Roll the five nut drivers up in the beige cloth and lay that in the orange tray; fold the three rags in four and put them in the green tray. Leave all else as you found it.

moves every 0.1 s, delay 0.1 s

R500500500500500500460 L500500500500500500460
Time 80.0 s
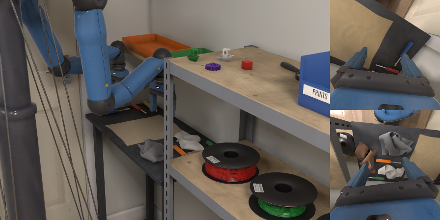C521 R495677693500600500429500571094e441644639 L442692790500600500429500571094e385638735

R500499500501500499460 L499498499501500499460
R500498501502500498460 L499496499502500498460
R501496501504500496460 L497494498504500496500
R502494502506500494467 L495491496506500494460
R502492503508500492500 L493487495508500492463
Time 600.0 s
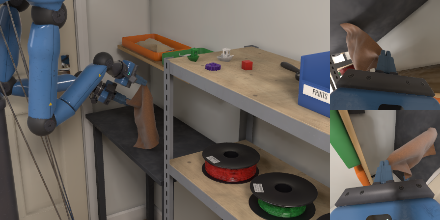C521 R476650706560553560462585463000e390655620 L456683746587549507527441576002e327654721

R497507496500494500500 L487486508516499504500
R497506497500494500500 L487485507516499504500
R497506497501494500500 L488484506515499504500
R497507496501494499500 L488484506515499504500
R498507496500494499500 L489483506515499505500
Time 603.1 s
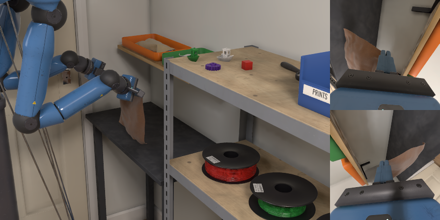C521 R473660701543550575475587457000e380653620 L442660753575550544543413526002e321653726

R496508497 L496512498
R495512497 L495517497
R497513498 L496519498
R499513499 L499518500
R505512502 L505516503
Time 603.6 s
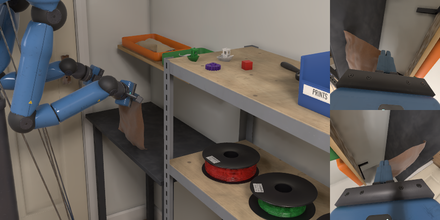C521 R471666700543550575475587457000e377652619 L440668752575550544543413526002e317651727

R510511506 L510513506
R514509508 L513509508
R515507509 L515507509
R516506509 L516506510
R516506509 L516506509
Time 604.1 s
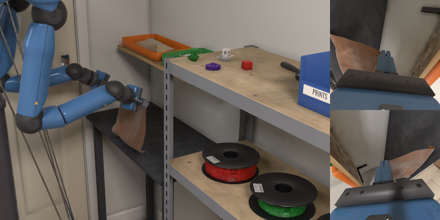C521 R478671704543550575475587457000e384654622 L448674757575550544543413526002e324654724

R516509509 L515508509
R515511509 L515510509
R516513509 L516511510
R516515510 L516513510
R516516510 L516515510
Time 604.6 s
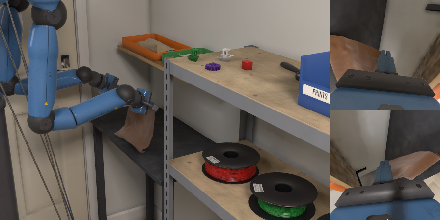C521 R487678710543550575475587457000e393656627 L456680762575550544543413526002e334656724

R516517509 L516516509
R517518509 L516517509
R517518509 L516517510
R517517510 L517516510
R518516510 L517516510
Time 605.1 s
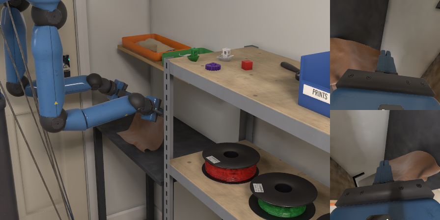C521 R497688715543550575475587457000e402657632 L466689768575550544543413526002e344657725

R519516511 L516515510
R518516511 L516515510
R517514510 L516514509
R517513509 L515512509
R515511508 L513510508
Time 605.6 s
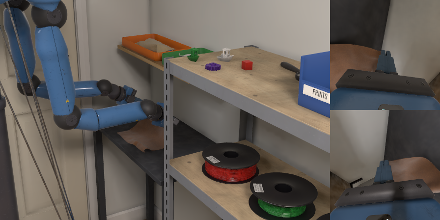C521 R507696721543550575475587457000e413657638 L475698773575550544543413526002e355657728

R512510507 L511509506
R508507505 L508506504
R505503503 L505503503
R502501501
L500501500
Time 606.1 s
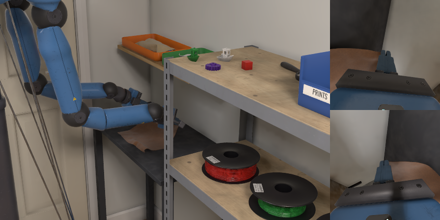C521 R512700724543550575475587457000e418656641 L479701775575550544543413526002e359657729

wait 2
R500500500
hold
R498500499 L498499499
R494500497 L494499498
R489500495 L489500495
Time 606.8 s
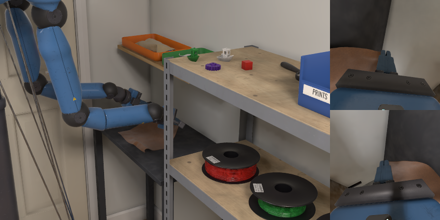C521 R511700723543550575475587457000e417656640 L478701775575550544543413526002e358657729

R483500492 L484500492
R480502490 L481500491
R478504490 L479503490
R478506490 L479506489
R478509490 L478508489
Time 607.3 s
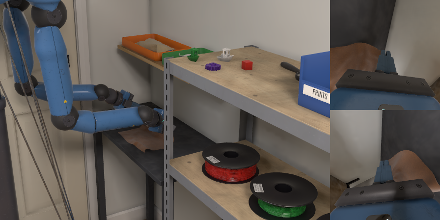C521 R500702718543550575475587457000e406657635 L468702770575550544543413526002e348657726

R478511491 L478509490
R479511491 L480510491
R481512491 L482511491
R483513492 L483512492
R484514493 L484513493
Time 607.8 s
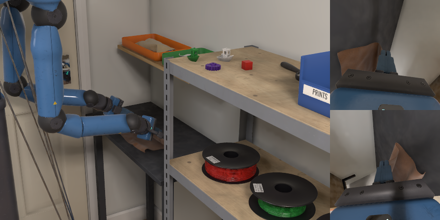C521 R488708713543550575475587457000e397657629 L457708765575550544543413526002e338656724

R487514494 L486513493
R488514495 L487514494
R489513495 L488514494
R490514495 L490513495
R492513496 L491513496
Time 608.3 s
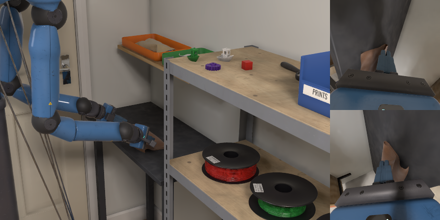C521 R482716710543550575475587457000e394656627 L450716762575550544543413526002e333656724

R494511496 L494511496
R496508497 L496508497
R497504499 L498504498
hold
R500500500
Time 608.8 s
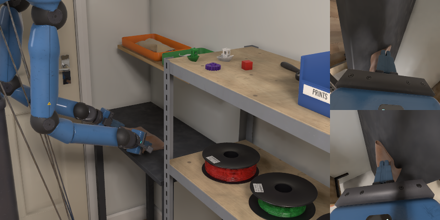C521 R480720709543550575475587457000e393656627 L448720760575550544543413526002e332656724

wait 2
R500501500 L499501500
R499502499 L499502500
R498503499 L499503499
R499504499 L499503500
R500503500 L499503500
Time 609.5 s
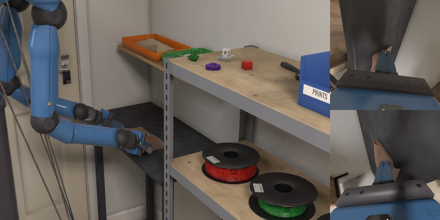C521 R479721709543550575475587457000e393656627 L447721760575550544543413526002e333656724

hold
hold
hold
R500500500500500500517 L500500500500500500515
hold
hold
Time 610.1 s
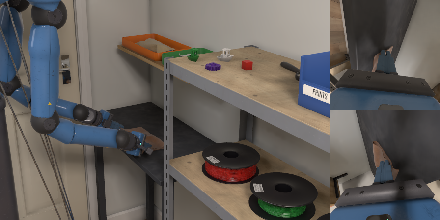C521 R479722709543550575475587457002e394656627 L447722760575550544543413526002e333656724

hold
hold
hold
R499499499 L500499500
L499499499
R499499498 L498498499
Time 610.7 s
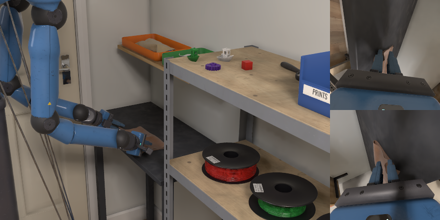C521 R479722708543550575475587457017e393656627 L447721760575550544543413526017e333656724

R498497496 L496497498
R496496494 L494496497
R495495492 L492495495
R494493490 L490493493
R493491488 L488490492
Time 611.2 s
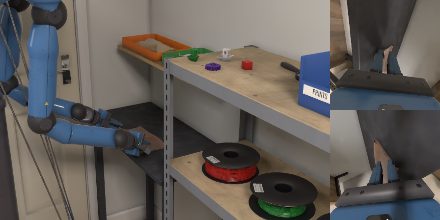C521 R477720705543550575475587457017e389656625 L444719758575550544543413526017e328654724

R493491489 L489491494
R497493495500502501500 L494494498500501501500
R498495500500504504500 L497495502499501502500
R498494502500506507500 L498493503498500502500
R497492502499508509500 L496491503497501503500
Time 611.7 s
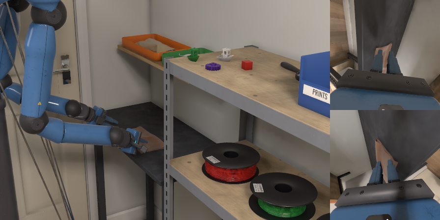C521 R475716702544552573469585458017e385654622 L440715757574552543545415526017e323653723

R495489502499509511500 L494489504496502504500
R495487502500511512500 L494488504496501504500
R495487502500512512500 L495487504497501504500
R495487502499511512500 L494488504497502505500
R495488502499511512500 L494488505496502505500
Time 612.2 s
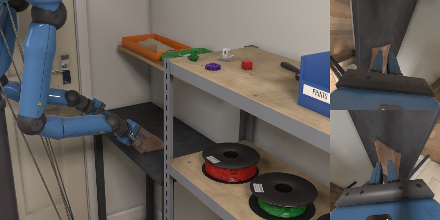C521 R472709703545562564444576465017e385654618 L437709759571560537552420531017e320652719

R496489503500512512500 L495488505496501504500
R496490504500513512500 L496488505496501504500
R497490506500513511500 L497489506495502504500
R498491508501514509500 L498489507495502504500
R499493509501514508500 L498490507495502503500
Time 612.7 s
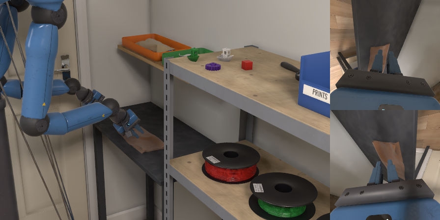C521 R470703706545572553423561481017e389655618 L434702762567569529559428535017e322652715

R499494510500514509500 L498490508495502503500
R499493511500515509500 L498490509496501504500
R498494511501515508500 L498491509496501504500
R498494510501514508500 L498491508495501503500
R498494510500514509500 L498490507495502503500
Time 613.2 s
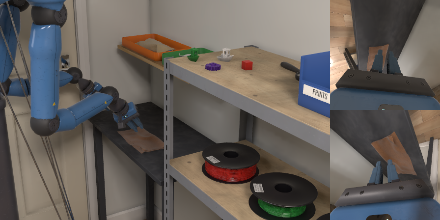C521 R469700711546579541413548505017e397656623 L433697766562575521565435540017e328654713

R498494510500514509500 L498489508495502504500
R498494510501514508500 L498490508495501504500
R498494510501514508500 L499490508495501503500
R498493510500514509500 L498491508495502504500
R498493510500514509500 L498491508495502504500
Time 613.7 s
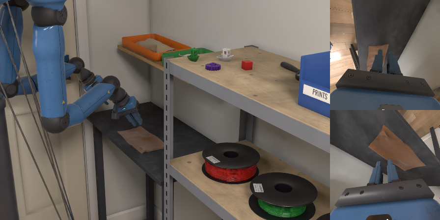C521 R468697717542586529411533531017e404657633 L432691770558581511570444544017e336656716

R498494511500514508500 L499490508495501503500
R497494511500514508500 L498490508495501503500
R497493510500514508500 L498490508495502504500
R497493510501514508500 L498489507496502504500
R497494510501514509500 L498489507495502503500
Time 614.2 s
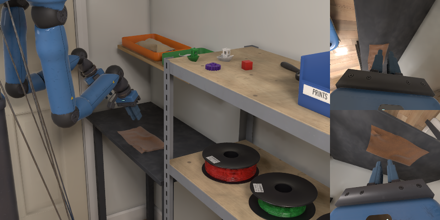C521 R467693722535592519419520555017e410656644 L431686775552585501575453546017e345657722

R497493510500514509500 L498490508495501503500
R498493511500514508500 L498490508495501504500
R497493511501514508500 L498490508495502504500
R497493511500515508500 L498490508495502504500
R497494510500514508500 L498490507496502503500
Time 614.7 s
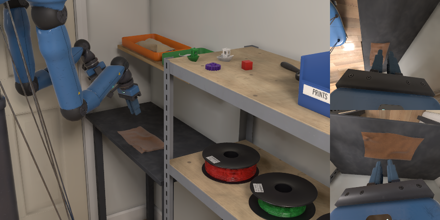C521 R465689728524596512435507575017e415654655 L430680779547588492580462548017e353657730

R497494509501512507500 L498491506496501503500
R498495506500509506500 L499493505497501503500
R499496505500506504500 L499495503498501502500
R499499503500503502500 L499498501
R500499501
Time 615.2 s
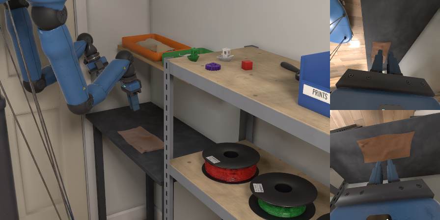C521 R464687733515598508449500586017e419652660 L429677782542590486582469548017e357657735

L500499500
hold
hold
R500502500 L500502500
R499508500e500508499 L500508500e500508500
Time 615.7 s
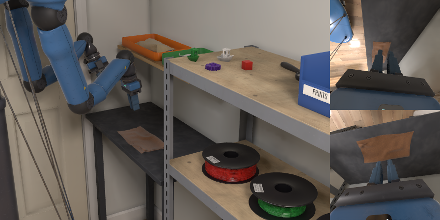C521 R465687733515598509449500586017e419652660 L429677782542590486582469548017e357657735

R499516500e500517500 L500516500e500517501
R500522500e500522499 L500522500e500521500
R501524500e500521499 L500523500e499521499
R500523500e500521499 L500523500e499520499
R500518500e500520500 L500519500e500520501
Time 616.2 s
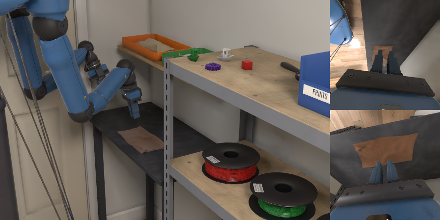C521 R464699733515598509449500586017e419662660 L429689782542590486582469548017e357667735

R500511500e501517501 L500511500e502517502
hold
hold
hold
L499501499499500500500
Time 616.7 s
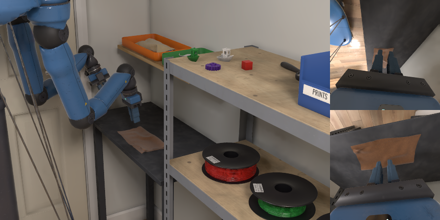C521 R465702733515598509449500586017e419667661 L429691782542590486582469548017e357671735

hold
R499501501500501500518
R498502505
R497504511499500501500
R494507517498500503500
